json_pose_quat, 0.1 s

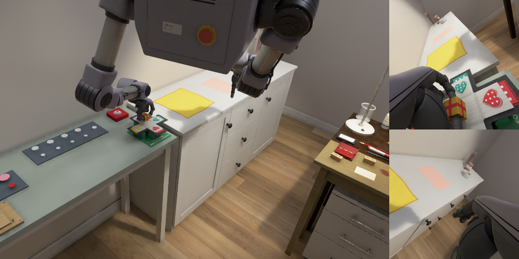R 623 -14 196, 0 0 -100, 100 0 0, 96, tips 15 -12 123, 26 105 124, 5 106 125, -16 106 122, -40 102 103. L 331 331 84, 0 0 -100, -99 13 0, 13, tips 15 -25 109, 22 -63 110, 5 -45 63, -12 -42 56, -28 -40 51. Base. Camera -777 -267 872, 80 25 -55, 36 -93 10
{"right": {"position": [0.623, -0.014, 0.196], "rotation": [0.001, 0.707, 0.707, 0.000], "gripper": 0.096, "thumb": [0.015, -0.012, 0.123], "index": [0.026, 0.105, 0.124], "middle": [0.005, 0.106, 0.125], "ring": [-0.016, 0.106, 0.122], "little": [-0.040, 0.102, 0.103]}, "left": {"position": [0.331, 0.331, 0.084], "rotation": [0.002, 0.660, -0.751, -0.001], "gripper": 0.013, "thumb": [0.015, -0.025, 0.109], "index": [0.022, -0.063, 0.110], "middle": [0.005, -0.045, 0.063], "ring": [-0.012, -0.042, 0.056], "little": [-0.028, -0.040, 0.051]}, "base": [0.000, 0.000, 0.000]}

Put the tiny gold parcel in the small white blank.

{"right": {"position": [0.623, -0.014, 0.195], "rotation": [0.000, 0.707, 0.707, 0.000]}, "left": {"position": [0.337, 0.326, 0.079], "rotation": [0.003, 0.660, -0.751, 0.000], "gripper": 0.000, "thumb": [0.016, -0.032, 0.106], "index": [0.021, -0.053, 0.105], "little": [-0.027, -0.040, 0.051]}}
